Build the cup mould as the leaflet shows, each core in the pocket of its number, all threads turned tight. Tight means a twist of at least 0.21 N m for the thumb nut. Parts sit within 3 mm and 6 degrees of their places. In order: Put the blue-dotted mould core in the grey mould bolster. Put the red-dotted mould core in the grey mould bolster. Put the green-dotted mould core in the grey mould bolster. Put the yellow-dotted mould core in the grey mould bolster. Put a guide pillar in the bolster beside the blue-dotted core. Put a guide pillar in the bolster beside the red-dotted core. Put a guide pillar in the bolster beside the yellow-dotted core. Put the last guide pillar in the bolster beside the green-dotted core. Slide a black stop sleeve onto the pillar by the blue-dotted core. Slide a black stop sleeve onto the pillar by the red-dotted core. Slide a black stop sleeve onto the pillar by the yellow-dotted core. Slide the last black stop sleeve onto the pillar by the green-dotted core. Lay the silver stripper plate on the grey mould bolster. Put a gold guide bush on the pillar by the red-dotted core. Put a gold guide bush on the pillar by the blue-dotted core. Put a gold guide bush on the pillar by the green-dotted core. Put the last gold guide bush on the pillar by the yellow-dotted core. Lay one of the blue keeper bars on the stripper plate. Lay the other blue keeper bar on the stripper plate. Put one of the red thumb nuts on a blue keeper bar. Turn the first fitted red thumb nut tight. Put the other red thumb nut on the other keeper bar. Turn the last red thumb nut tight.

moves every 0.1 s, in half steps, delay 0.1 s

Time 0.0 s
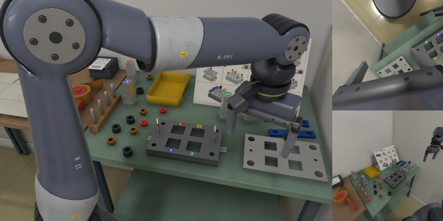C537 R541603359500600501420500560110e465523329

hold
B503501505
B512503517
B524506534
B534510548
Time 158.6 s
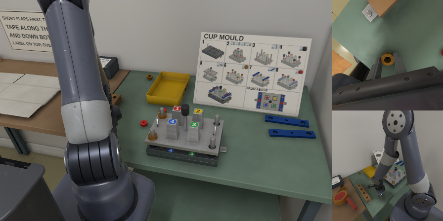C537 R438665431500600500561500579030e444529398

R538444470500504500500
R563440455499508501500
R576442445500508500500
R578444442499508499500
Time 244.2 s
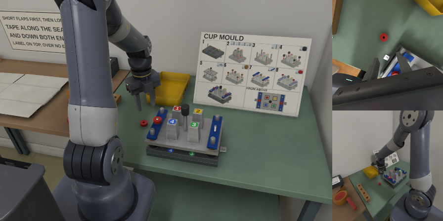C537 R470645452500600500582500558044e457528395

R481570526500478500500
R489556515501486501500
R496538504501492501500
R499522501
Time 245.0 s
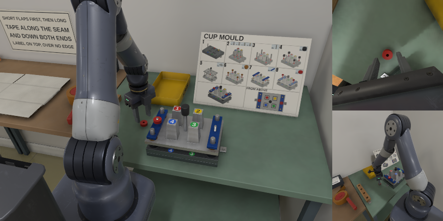C537 R466661457500600500572500570044e458534408

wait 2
R501512499
R501524499
R501530499
R501528499
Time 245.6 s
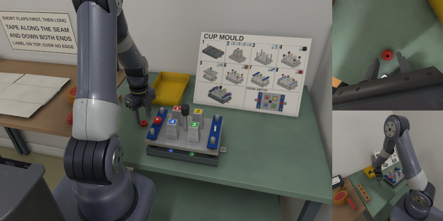C537 R466665457500600500572500570044e459536411

R500522500
R499514499
hold
hold
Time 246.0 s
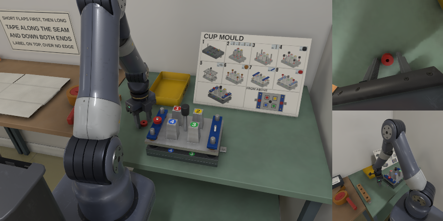C537 R466669457500600500572500570044e459538414

R501498499500500500473
hold
hold
hold
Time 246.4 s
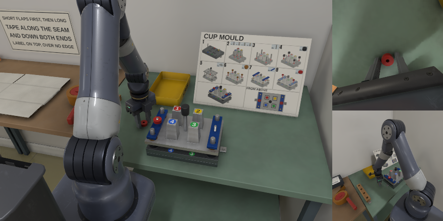C537 R466669457500600500572500570029e459538414

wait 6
R500500497
hold
hold
hold
R500478497
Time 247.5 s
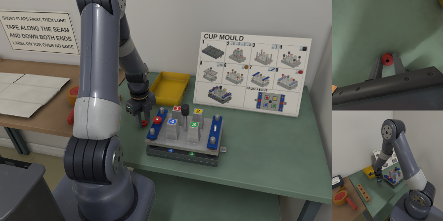C537 R466669457500600500572500570027e459538414

R503456497
R507438495500496500500
R512428492500492500500
R522418488500488500500
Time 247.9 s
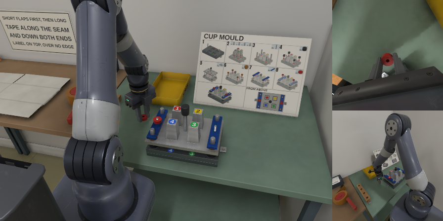C537 R467657456500600500570500572027e458532404

R533416482500482500500
R546418474500474500500
R555422469500470500500
R561426466499466499500
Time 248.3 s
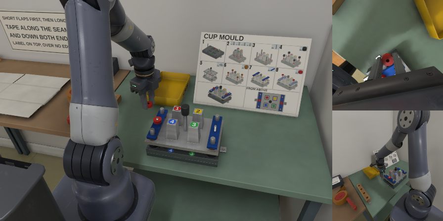C537 R476639451499600501556500583027e459526389

R564428463499464499500
R565436465500464500500
R566440463500462500500
R566452463499462499500
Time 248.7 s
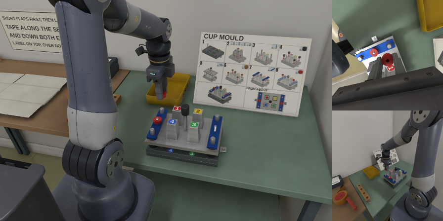C537 R490625443499600501531499595027e459523378

R564466463499462499500
R565480465499462499500
R566492463499462499500
R566504463500462500500
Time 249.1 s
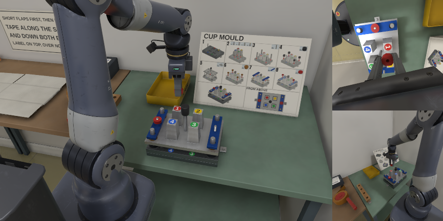C537 R505620436500600500503500600027e461523375

R564512463500464500500
R562518465499464499500
R564524463499462499500
R564528463500462500500
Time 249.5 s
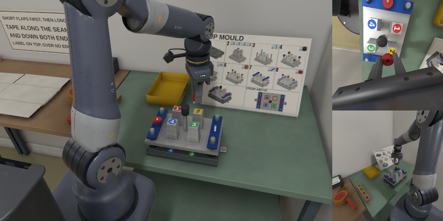C537 R519623428500600500475500597027e466524377

R562528465500464500500
R554530471500468500500
R540532477499476499500
R522526488499486499500
